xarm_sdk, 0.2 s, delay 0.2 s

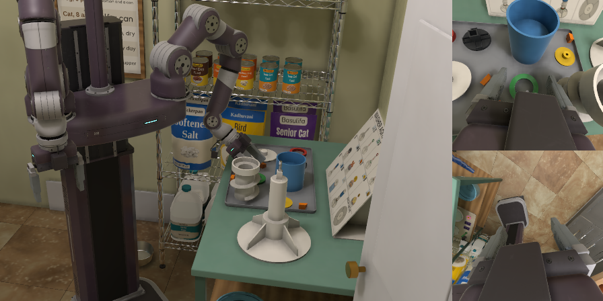R 319 -261 273, 0 0 -100, 0 -100 0, 94. L 159 473 66, 58 49 -65, 64 -77 -1, 84. Base. Camera 1468 -553 968, -74 50 -46, 55 84 3
right.set_servo_cartesian([319.3, -260.6, 273.4, 180.0, 0.1, 0.0])
right.set_gripper_position(850)
left.set_servo_cartesian([159.1, 473.3, 65.6, -179.6, -49.5, 39.4])
left.set_gripper_position(760)
base.move(0.0, 0.0, 0.0)

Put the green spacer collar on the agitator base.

right.set_servo_cartesian([319.3, -260.7, 273.4, 180.0, 0.1, 0.0])
left.set_servo_cartesian([156.2, 470.1, 51.1, -179.6, -49.4, 39.9])
base.move(0.1, -0.1, 0.0)
